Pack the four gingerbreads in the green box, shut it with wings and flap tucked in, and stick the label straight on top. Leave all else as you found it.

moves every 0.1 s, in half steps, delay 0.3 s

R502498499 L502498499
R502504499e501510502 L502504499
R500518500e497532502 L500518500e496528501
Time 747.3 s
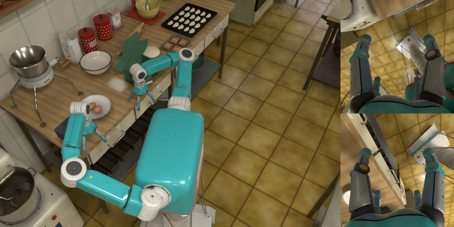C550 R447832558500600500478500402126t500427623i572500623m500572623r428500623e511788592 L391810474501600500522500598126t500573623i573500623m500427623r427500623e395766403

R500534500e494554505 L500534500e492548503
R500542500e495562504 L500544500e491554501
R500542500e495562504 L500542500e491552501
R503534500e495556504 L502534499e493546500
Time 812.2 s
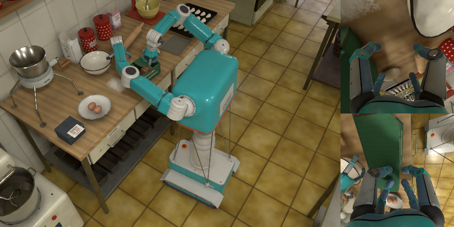C550 R457813621479596520500520402031t500477625i521500624m500521624r481500623e508767671 L411834657498589546400494507089t500551623i551500624m500448623r448500623e435792563

Rt500501499 L523512484
R502500499501500502500t500502499 L520502480
R503510498511498512500t500503499 L515498487
R505520496521498522500t500503499
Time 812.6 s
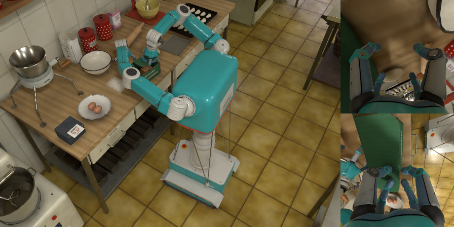C550 R457813621479596520500520402031t500476624i520500624m500520623r480500623e508767671 L417842658500588547400497506089t500551623i551500624m500448623r448500623e435796563

R505524496523500525500
R504526499523500525500r499500501 L502498499
R503526500524500527500
R503528500523500525500
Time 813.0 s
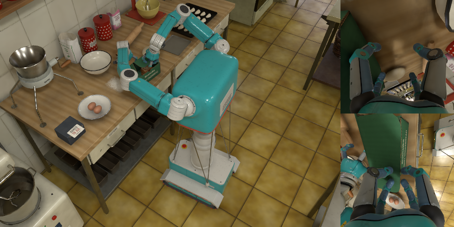C550 R457816621467589531497532405028t500479623i520500624m500520623r481500622e508765669 L419842657500588547400497506088t500551623i551500624m500450624r448500623e433795561

R498532504520502520500 Lm500498499
R493534508516500515500r499500501 Lm500497499
R490534510510500510500
R487534512
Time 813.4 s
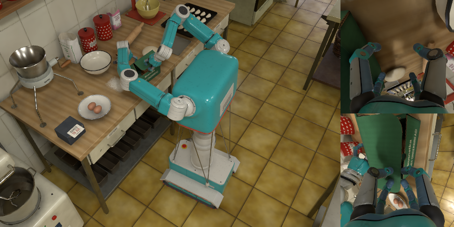C550 R457822622452575545490547412027t500480623i520500624m500520623r480500623e506765664 L419842657500589547400497506088t500551623i551500624m500450623r448500623e433795561

R485530516
R485526516 Lm500496500
R490516510r499500501
hold
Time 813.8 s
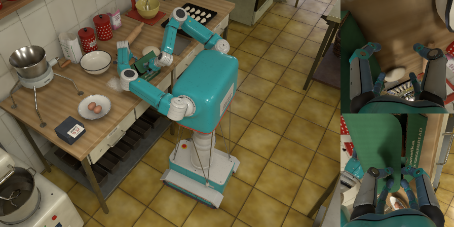C550 R454830624448570549488550414027t500480623i520500624m500520623r480500623e503768663 L419842657500589546400497506088t500551623i551500624m500450623r448500623e433795561

Lm500496500
hold
Rt500498501i502500500m500502500r496500500 L502494499
Rt500497501r495500500 L506482501491502504500
R498498501 L510468500482502506500
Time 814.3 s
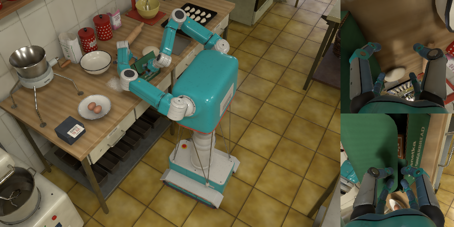C550 R452832626448570549488550414027t500480623i520500624m500520623r480500624e502770664 L419842657500589546400497506089t500551623i551500624m500449623r448500623e433795561

R498498504r498500500 L515462497479500508500m500499500
R498498504t500497500r500500499 L517464490480500510500m500501500
L519466486484496509500m500502500
R498498501r501500500 L523468484487492509500
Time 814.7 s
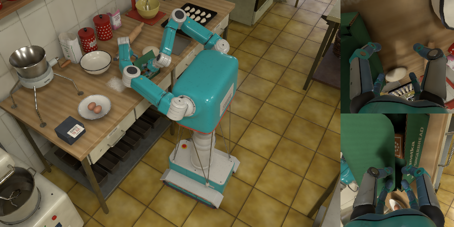C550 R452832626448570549487550414030t500479623i522500624m500522623r476500624e502770664 L420837656497593537400494507092t500551623i551500624m500446623r448500623e438791566

R498498504 L522466479490490510500
R498498504t500498501 L521466477491488511500m500501500
R497498502 L522468479491488511500i501500499
L523472481491488509500
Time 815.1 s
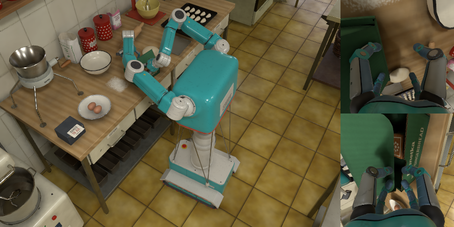C550 R452832627448570549488550414031t500478622i522500624m500522623r477500623e503770665 L424830652489596527401487503090t500551623i551500624m500448623r448500623e441784567

L517488485494492505500m500499500
R500496500 L509504491i504500500
L506514495m500497500
Rt500497502 L505516496i505500500m500496500
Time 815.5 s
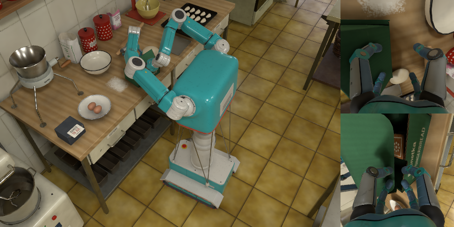C550 R451832627448570549488550414031t500478623i522500624m500522623r477500623e503770665 L428825649480596520402481496087t500551623i549500623m500451623r448500623e443778566

R503498498e501494494 L503518498i505500500
R508498494 L503520498500498500500i506500500m500496500
R510498490 L503520498m500495500
R510498490 L502520499i506500500
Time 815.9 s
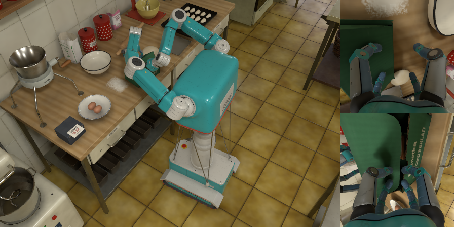C550 R451832627448571549487550414030t500478623i522500624m500522623r477500623e503770665 L429827648480596519402481496087t500551623i550500623m500450623r448500623e442778565

R510498490 L502520499i506500500
R513496488t500499500e493514500 L503516498
R519494481t500501499e481544509 L503514498
R526494478499500498500t500502499e477560512 L505516496
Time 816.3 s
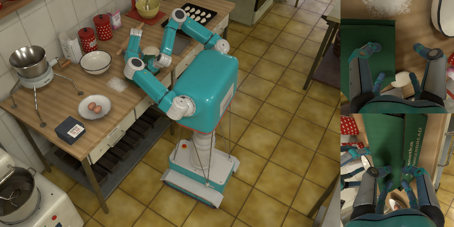C550 R453832625448570549487550414033t500476625i522500624m500522623r477500623e503769663 L429831647480596519402481495090t500551623i552500623m500448623r448500623e442780565

R531488485496500495500t500502499e489536513 L503516498
R534480495491500491500 L503514498
R537470510487500485500e528474532 L503512498i504500501
R538464522482500479500e543466548 L503514498
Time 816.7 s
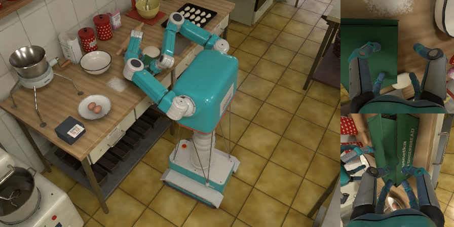C550 R458831622449572548488549414032t500477624i522500624m500522623r477500623e499777665 L430833647480596519402481495090t500551623i552500623m500448623r448500623e441780565

R539460526479500478500e544480554 L502514499i503500501
R536464526479500478500e540492552 L502514499i503500500m500499500
R522478516488500487500 Lm500501500
R506492505496500495500 Lm500502500
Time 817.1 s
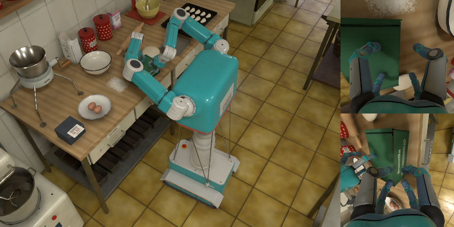C550 R467824625460584537495538408031t500477623i522500624m500522623r477500623e507773675 L430836647480596519402481495091t500551623i552500624m500446623r448500623e440781564

hold
Lm500502500
R501496502 L500502500t500497500i498500500m500505500r504500500
R505494514502494499500 L500472497t500489500i489500500m500512500r512500500
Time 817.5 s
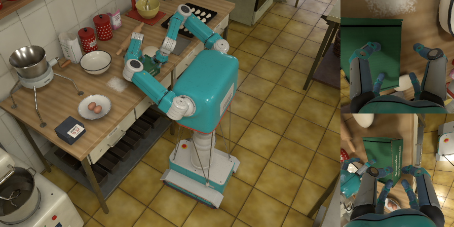C550 R470822627466588532497533406031t500477623i522500624m500522623r477500623e510772679 L430836647480596519402481495091t500551623i552500623m500447623r448500623e440781564

R510494530503486498500 L501440492501502502500i489500500m500512500
R514492537505484496500 L502428462504508509500t500492500i489500500m500512500r512500500
R513492535505484496500 L505440425506516515500t500492500i488500500m500512500r512500500
R509492533505484496500 L501456396509522519500t500492500i491500500m500508500r504500500
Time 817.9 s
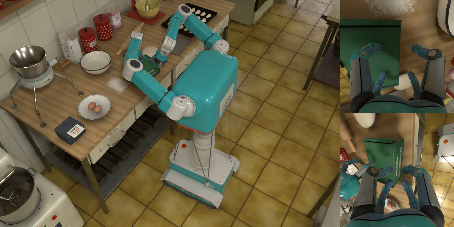C550 R470822629465588532501534406031t500477623i522500624m500522623r477500623e511773680 L430832646480596519402481495078t500545623i547500624m500453623r455500623e440781564

R510494535506484495500 L502468384509526519500t500495499i493500498m500507499r507500498
R513492538506484495500 L504472380508526521500t500497500i497500500m500503500r504500500
R513492535505484496500 L503474379508526521500t500497499i495500499m500504499r505500499e483474364
R513492535504484495500 L499476377508526521500t500491498i487500497m500512497r512500497
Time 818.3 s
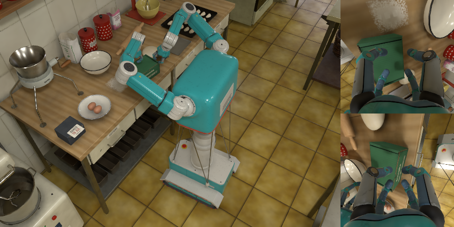C550 R472820638464588530515538409031t500477623i522500624m500522623r477500623e519774689 L430820626471591528406467508055t500535623i534500623m500466623r465500623e432768540

R511492536504484495500 L497480376506526522500t500499500i498500500m500502500r502500500
R511492536505484496500 L488486378506526522500t500494499i491500498m500510498r510500498
R511494536505484496500 L482490380506526522500t500502502i505500502m500495502r495500502
R510494535505484496500 L475494384502522523500t500501501
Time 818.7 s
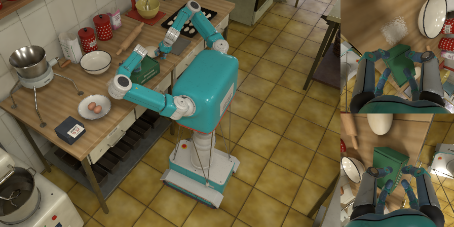C550 R475819646464589529527540412031t500477623i522500624m500522623r477500623e527775695 L429815600462583541416451523041t500529622i526500621m500474621r474500621e429765508

R510492535505484496500 L470498391494520526500
R511492536505484496500 L466502399488516528500
R513492538506484495500 L461506402488514528500m500499500
R511494536506484495500 L455510401487514527500
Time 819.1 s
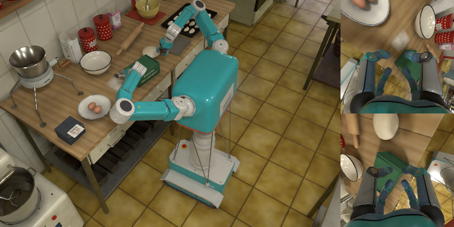C550 R477818653463589527538541417031t500477623i522500624m500522623r477500623e534777700 L425814577457576549429438534045t500530623i529500623m500471623r471500623e434771483

R511494536504484495500 L451514405486514528500
R511492536504484495500 L448516409487514529500
R510492537505484496500 L447518410488514528500e585532436
R511492536505484496500 L446518408488514528500e583532447
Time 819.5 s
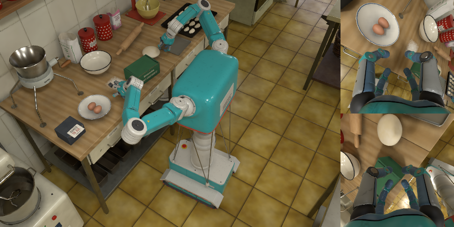C550 R479817663463589526551543425031t500477623i522500624m500522623r477500623e544779705 L414816553446569548451428549047t500530623i530500623m500469623r470500623e452780456

R511492536505484496500 L446516408488514528500e578528458
R510494537505484496500 L446518408487512527500
R511494536505484496500 L445518411488512528500
R511494536505484496500 L444520410488514528500
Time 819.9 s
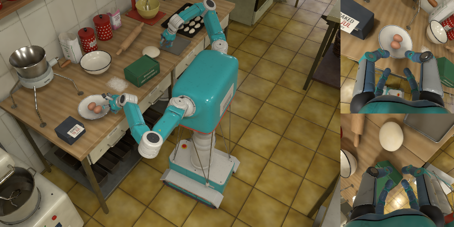C550 R481816670463590524560543432031t500477623i522500624m500522623r477500623e551780707 L403820536438562549470425558048t500530623i531500623m500469623r470500623e466785446

R511492536505484496500 L447518410487514527500
R510492535504486495500 L448518414487514527500e524510492
R509494533504486495500 L451516419489512525500e514522492
R508494531505486496500 L452514421489510525500e509538491
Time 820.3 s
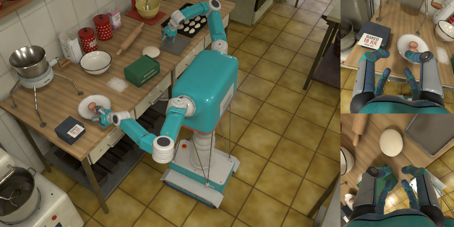C550 R484815678462590523569543442031t500477623i522500624m500522623r477500623e559781708 L391824516432553550491426567048t500530623i531500623m500469623r470500623e480788441

R508494529505488496500 L456512426489510523500e503558490
R508494524503490498500 L461512437491510521500e501568492
R505494514502494499500 L479508464494508512500e498544497
Le502510499
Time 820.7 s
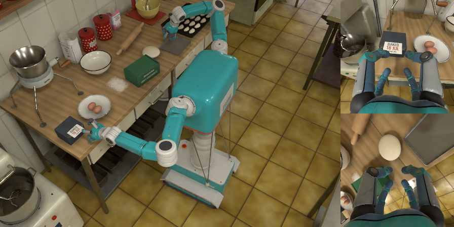C550 R486814685463590522576543451031t500477623i522500624m500522623r477500623e566782709 L380828499427544552510432572048t500530623i531500623m500469623r470500623e483792439

L502498499498500501500
R500498500
L500496500
R500500500 L501498502
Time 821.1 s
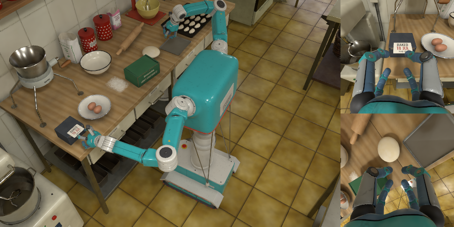C550 R486814688463591521578542454031t500477623i522500624m500522623r477500623e568782709 L376830492426541554518435574048t500530623i531500623m500469623r470500623e483802438

R500512500e494524505 L501510502e497486502
R500528500e485556511 L500528500e495488506
R500542500e482574513 L500542500e493504508
R500546500e484576512 L500546500e495518506
R502542499e485572511 L500544500e496524505
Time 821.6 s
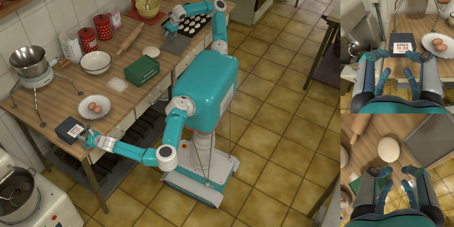C550 R486815688463591521578542454031t500477623i522500624m500522623r477500623e568784709 L376831492426540554519435574048t500530623i531500623m500469623r470500623e483800439

R502534499e484564509 L502534499e499526506
R502518499e483552507 L502516499e504518505
R502502499e488528504 Le502506503
Re493508500
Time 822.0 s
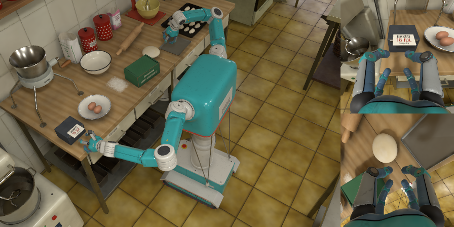C550 R486826688463591521578542454031t500477623i522500624m500522623r477500623e563804712 L376842492426541554519436574048t500530623i531500623m500469623r470500623e482804440

hold
hold
hold
L484496512496500495500t500498499i496500499m500503499r504500499
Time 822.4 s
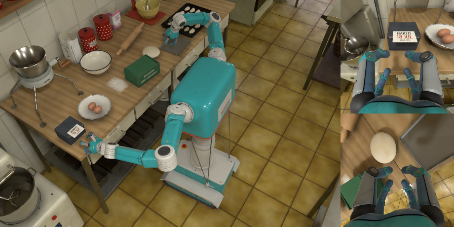C550 R486828688463591521578542454031t500477623i522500624m500522623r477500623e562807713 L376843492426540554519436574048t500530623i531500623m500469623r470500623e482805441

L463496524494500492500t500493498i489500497m500511497r511500497
L455500530493500490500t500497499i495500499m500504499r504500499
L458498528494500492500t500492498i489500497m500511497r511500497
L477498516496500495500t500502502i504500502m500496502r496500502
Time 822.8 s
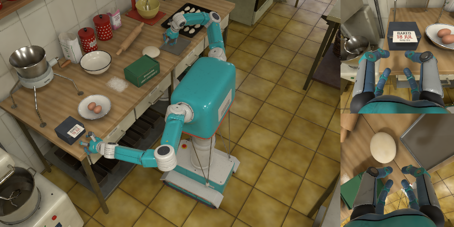C550 R486828687463591521578542454031t500477623i522500624m500522623r477500623e562807713 L375843493427542553518436575047t500530623i530500623m500470623r470500623e480803441

L494498505
Lt500505502i507500502r493500502
hold
L498498501t500495500i495500500m500504500r504500500
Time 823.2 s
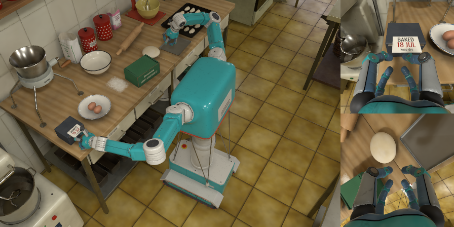C550 R486828688463591521578542454031t500477623i522500624m500522623r477500623e562807713 L366844499429548552514438577035t500525622i523500622m500477622r477500622e469798446

L489502508i495500500m500505500
L479504515t500494500i495500500m500505500r505500500
L474504522t500494500i495500500m500505500r505500500
L472500523t500494500i495500500m500505500r505500500
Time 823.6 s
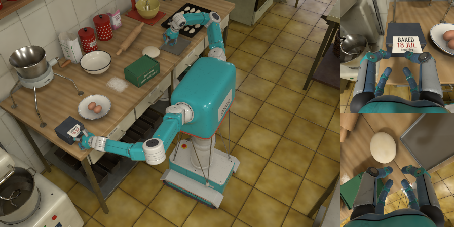C550 R486828688463591521578542454031t500477623i522500624m500522623r477500623e562807713 L366844499429548552514438577041t500527624i527500623m500473623r473500623e469798446

L474498519t500494500i495500500m500505500r505500500
L479498515t500494500i494500500m500506500r505500500
L487498509t500494500i494500500m500506500r505500500
Lt500494500i494500500m500506500r505500500
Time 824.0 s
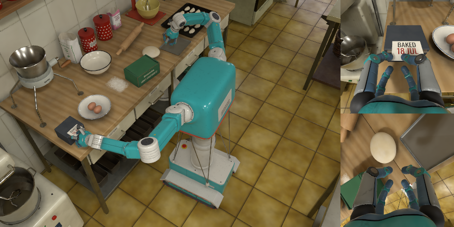C550 R486828688463591521578542454031t500477623i522500624m500522623r477500623e562807713 L360845503429548552514438577025t500518624i520500623m500479623r480500623e461798449

Lt500494500i494500500m500506500r506500500
L502496499t500497500i494500500m500506500r506500500
Lt500500499i494500499m500506499r506500499
Li493500499m500506499r506500499
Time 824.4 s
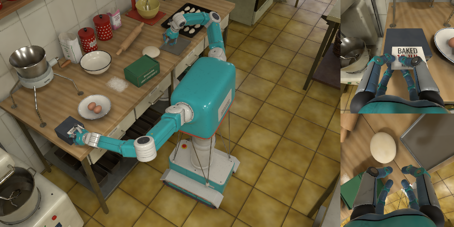C550 R486828688463591521578542454031t500477623i522500624m500522623r477500623e562807713 L357845505429548552514438577014t500512624i514500624m500485624r484500623e459799450

Li498500499m500506499r506500499
Lm500505500r505500500
Lm500506500r505500500
Lt500498499i493500497m500504497r504500498
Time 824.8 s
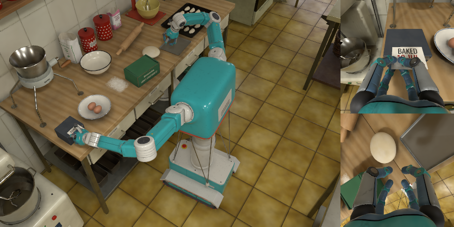C550 R486828688463591521578542454031t500477623i522500624m500522623r477500623e562807713 L357844505429548552514438577006t500511623i510500624m500491623r491500623e459799450

L500496500492500506500t500494497i488500494m500509493r509500494
L501494502484498512500t500491495i483500491m500514490r513500490
L501494502481498514500r513500491
L503492500479500515500
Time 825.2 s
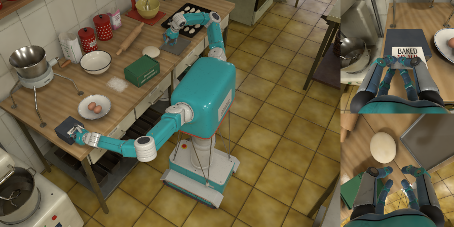C550 R486828688463591521578542454031t500477623i522500624m500522623r477500623e562807713 L357844505429548551515439578004t500511623i510500624m500493624r493500624e459798450

R502496499 L502492503479502515500t500495497i489500494m500512493r510500494
L502492503479500515500t500496498i490500495m500510494r509500495
L502490503479500515500i491500495r508500495
L502490503479500515500r509500495
